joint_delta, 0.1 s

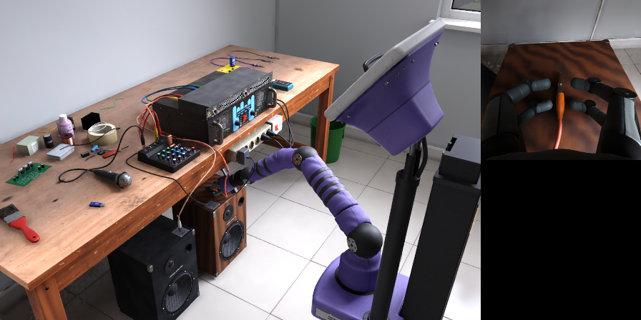R joints 30 63 21 71 130 5 -66, 844 -199 417, 81 -2 -58, -3 -100 0, 27, tips 18 -21 131, 18 22 131, -18 21 130, -18 -21 130. Torso joints 63. Camera -245 1186 1613, 48 -71 -51, -83 -55 -1

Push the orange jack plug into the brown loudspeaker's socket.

R499501499500500501500499t500499500i500500500m500500501r500500500
